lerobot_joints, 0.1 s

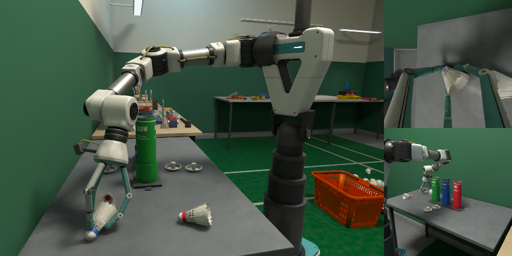R joints 87 31 -111 69 -88 39 3, 720 -71 26, 36 26 -90, -72 -54 -44, 35, tips 0 -24 200, 20 12 200, -22 12 200. Torso joints 317. Base. Camera 876 490 374, -61 -77 -20, -79 62 2
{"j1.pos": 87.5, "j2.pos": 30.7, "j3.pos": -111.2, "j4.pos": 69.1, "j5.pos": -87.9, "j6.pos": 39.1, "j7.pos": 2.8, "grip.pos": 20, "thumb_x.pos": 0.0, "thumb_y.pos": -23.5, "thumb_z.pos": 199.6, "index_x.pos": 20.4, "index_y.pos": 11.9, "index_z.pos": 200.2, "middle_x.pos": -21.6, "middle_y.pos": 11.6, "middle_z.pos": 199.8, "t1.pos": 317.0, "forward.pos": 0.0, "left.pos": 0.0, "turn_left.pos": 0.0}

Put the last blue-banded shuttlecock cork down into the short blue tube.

{"j1.pos": 87.4, "j2.pos": 30.7, "j3.pos": -111.2, "j4.pos": 68.9, "j5.pos": -87.9, "j6.pos": 39.2, "j7.pos": 2.7, "grip.pos": 18, "thumb_x.pos": 0.0, "thumb_y.pos": -21.5, "thumb_z.pos": 198.7, "index_x.pos": 17.4, "index_y.pos": 9.9, "index_z.pos": 198.2, "middle_x.pos": -17.6, "middle_y.pos": 10.6, "middle_z.pos": 197.8, "t1.pos": 316.9, "forward.pos": 0.0, "left.pos": -0.2, "turn_left.pos": 0.0}
